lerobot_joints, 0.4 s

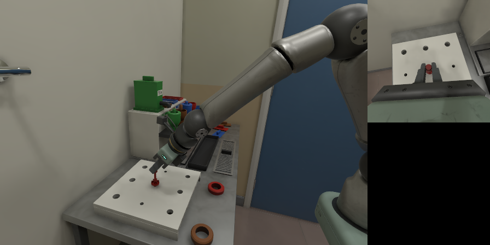R joints -21 30 -12 104 -30 11 46, 672 91 111, 61 -6 -79, -10 -99 0, 15. Torso joints 407. Base. Camera 438 548 437, 28 -91 -31, -95 -31 3
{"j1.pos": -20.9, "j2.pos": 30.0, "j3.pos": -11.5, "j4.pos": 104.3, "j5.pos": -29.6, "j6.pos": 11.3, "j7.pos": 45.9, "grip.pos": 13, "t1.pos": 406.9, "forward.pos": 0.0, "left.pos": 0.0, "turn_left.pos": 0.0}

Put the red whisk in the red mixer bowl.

{"j1.pos": -11.0, "j2.pos": 23.6, "j3.pos": -3.8, "j4.pos": 104.1, "j5.pos": -25.7, "j6.pos": 17.9, "j7.pos": 37.1, "grip.pos": 0, "t1.pos": 406.9, "forward.pos": -0.2, "left.pos": 0.0, "turn_left.pos": 0.0}
